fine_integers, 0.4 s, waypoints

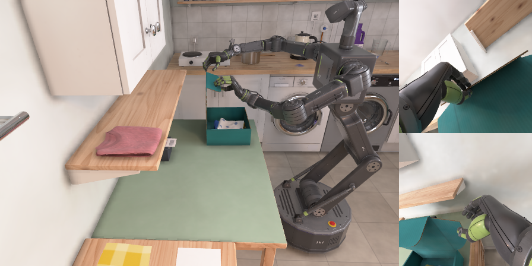R 698 -220 1134, 29 79 -54, 96 -23 18, 32, tips 15 23 124, 21 70 125, 4 70 125, -12 70 121, -28 72 109. L 659 55 1132, 100 2 -7, -7 1 -100, 3, tips 16 -37 124, 21 -55 126, 4 -55 125, -13 -53 122, -27 -59 109. Base. Camera 668 1381 1625, 6 -86 -51, -100 -5 -3
69800,-21987,113351,-18195,-15841,-11583,3182,1507,2328,12415,2096,7027,12531,363,6995,12535,-1248,7011,12117,-2782,7218,10947,65880,5479,113159,-12627,12446,-11545,290,1595,-3673,12385,2060,-5452,12626,354,-5473,12485,-1276,-5250,12202,-2735,-5904,10888,0,0,0

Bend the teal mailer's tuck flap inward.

69825,-22018,113348,-18192,-15835,-11586,3196,1503,2339,12415,2128,7031,12520,367,6974,12511,-1246,7016,12113,-2744,7219,10956,65828,5353,113872,-13038,12870,-11234,0,1570,-4177,12180,2021,-4737,12382,381,-5168,12357,-1186,-4754,11987,-2730,-5911,10887,-4,10,0
